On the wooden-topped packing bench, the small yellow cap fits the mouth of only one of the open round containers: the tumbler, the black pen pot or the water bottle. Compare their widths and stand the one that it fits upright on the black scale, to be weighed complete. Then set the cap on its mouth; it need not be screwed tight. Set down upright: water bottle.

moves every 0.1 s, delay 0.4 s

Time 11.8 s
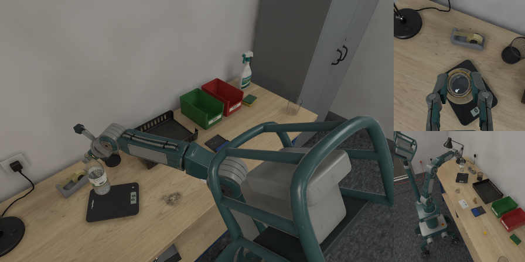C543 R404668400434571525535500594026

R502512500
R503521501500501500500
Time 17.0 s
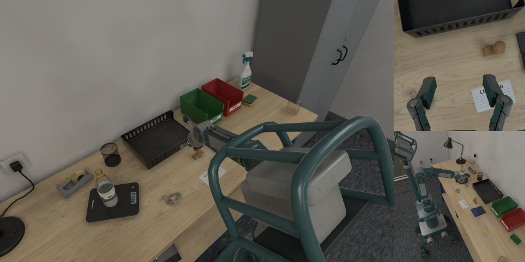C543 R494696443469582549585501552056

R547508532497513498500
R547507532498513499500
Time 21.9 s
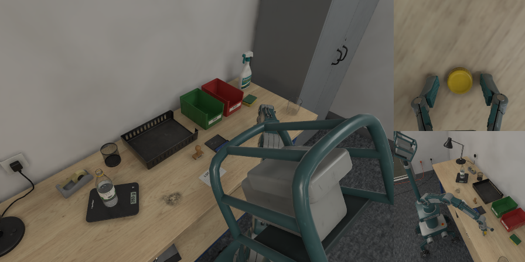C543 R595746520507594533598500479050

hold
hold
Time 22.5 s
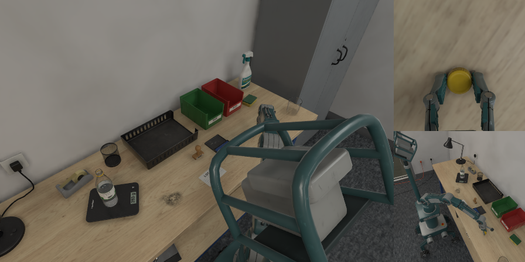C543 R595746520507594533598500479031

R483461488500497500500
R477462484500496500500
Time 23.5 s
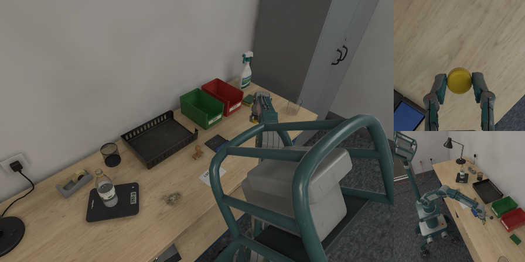C543 R581720511505594534599500486031

hold
hold
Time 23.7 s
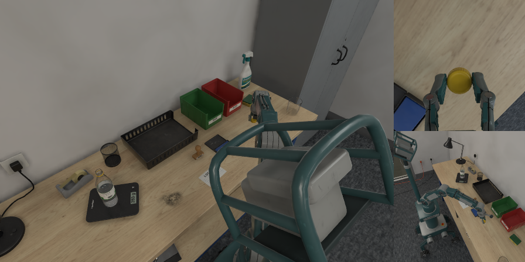C543 R580718510505594534599500486031

R493496493500498500500
R483493487500497500500
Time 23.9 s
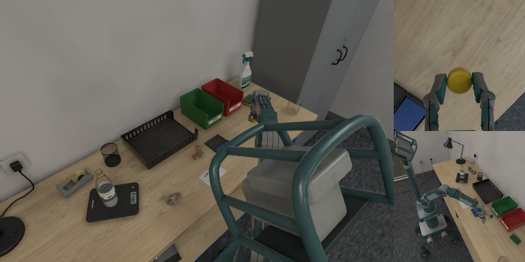C543 R580718510505594533599500486031

R472490481500496500500
R464488476500494500500
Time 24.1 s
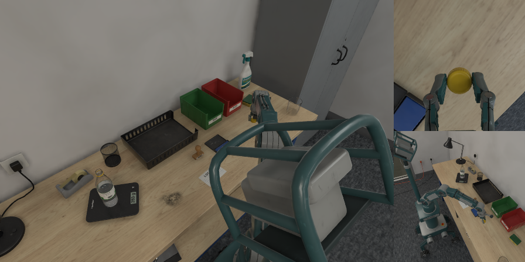C543 R580718511505594534599500486031

R458487472500493500500
R456486470500492501500
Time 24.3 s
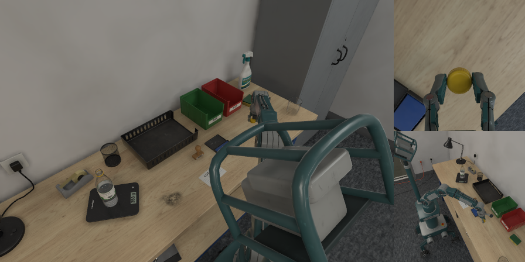C543 R578718509504594534599500488031

R455486470500491501500
R455486469500491500500
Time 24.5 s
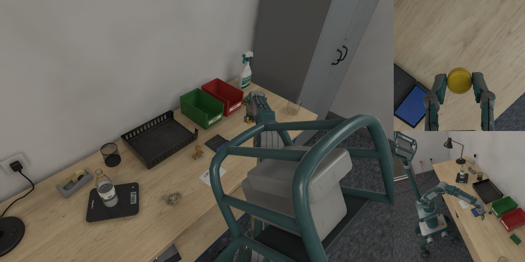C543 R571716505503594534600500491031

R455486469500491500500
R455485470499491500500
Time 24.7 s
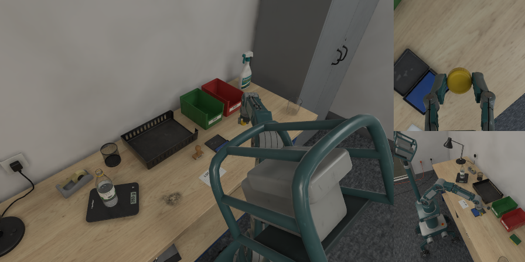C543 R561714499502594534600499497031

R455485470499490500500
R456486470500490501500
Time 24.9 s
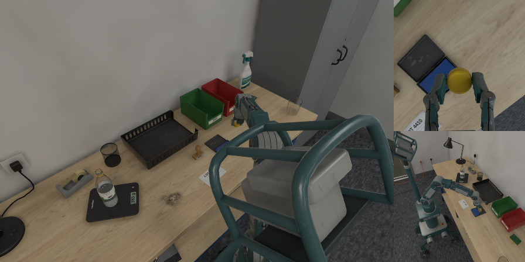C543 R551711493499594534600500504031

R455486470500489501500
R455486470500489500500
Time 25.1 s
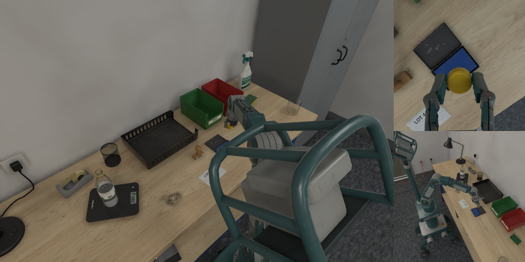C543 R541708486497594534599499511031

R456486470499489500500
R456486470499489501500
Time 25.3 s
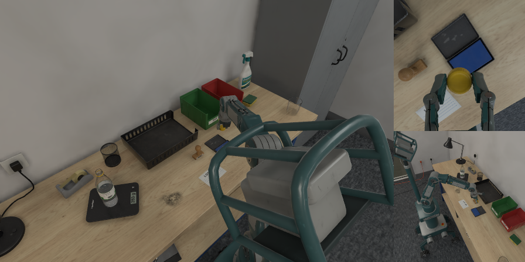C543 R531705480494594534598499518031

R456486471500489501500
R456486471500488500500
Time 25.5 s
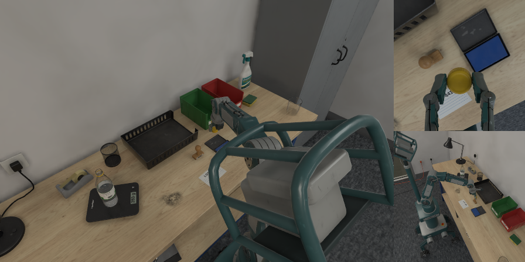C543 R521703474492594533597499526031

R456487471500488500500
R455486471500488501500
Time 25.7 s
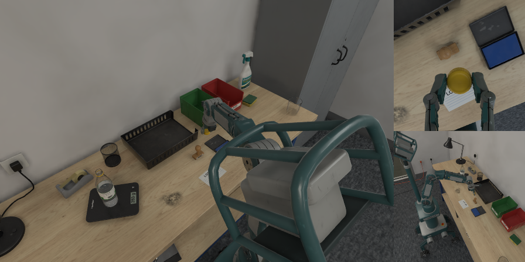C543 R511700467489594532594499534031

R455486471499488501500
R456486471499488500500
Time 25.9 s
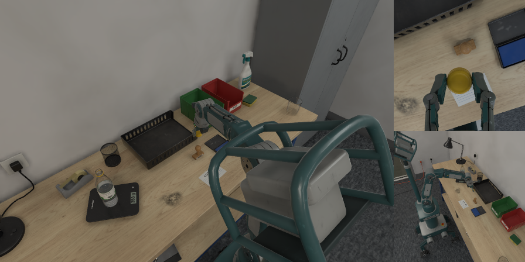C543 R501697461486594531591499542031

R456486471500488500500
R456486471500489501500
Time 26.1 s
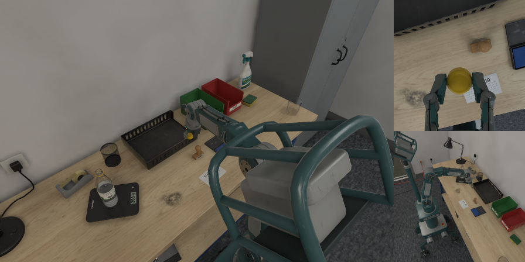C543 R491695455484594530587499550031

R456486471500489501500
R456486471500488501500
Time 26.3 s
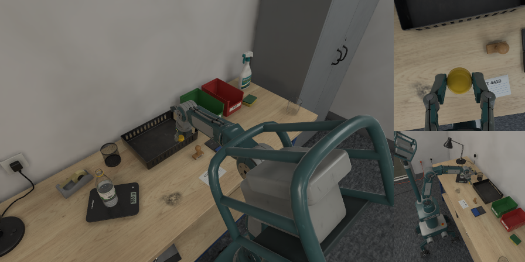C543 R481692448481594528582500557031

R456487470499488500500
R456488471499489500500
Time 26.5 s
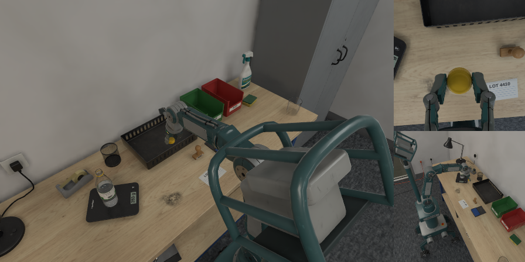C543 R471689442479594526576499564031

R456488471500490501500
R455489470500490501500
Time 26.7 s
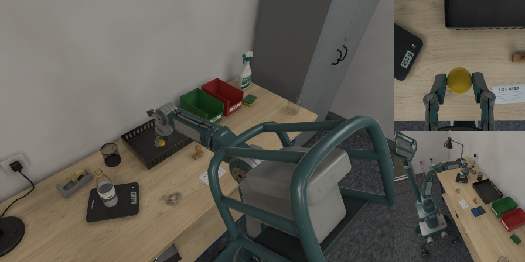C543 R461686436476594525571499571031

R455491470500490501500
R456493471500490501500
